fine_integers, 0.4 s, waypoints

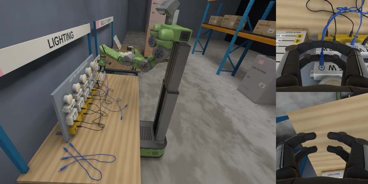R 272 -485 918, 0 0 -100, 18 98 0, 22, tips 18 -19 131, 18 19 131, -18 19 131, -18 -20 131. L 617 -107 1033, 14 0 -99, 0 100 0, 0, tips 18 6 129, 18 -4 129, -18 -11 129, -18 11 129. Base. Camera 293 1166 1636, -6 -84 -54, -100 1 10
27166,-48520,91819,2813,31275,51,2244,1839,-1920,13081,1842,1925,13070,-1842,1888,13086,-1842,-1961,13069,61729,-10657,103254,26,30034,0,0,1817,607,12928,1842,-382,12920,-1842,-1090,12857,-1842,1106,12889,0,0,0

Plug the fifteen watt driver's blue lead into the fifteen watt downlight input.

27178,-48485,91839,2732,31260,58,2234,1839,-1951,13060,1842,1944,13071,-1842,1950,13081,-1842,-1949,13085,62329,-10661,103454,-84,30105,57,0,1828,-683,11974,1842,1642,11378,-1842,893,11584,-1842,-942,11590,6,30,0
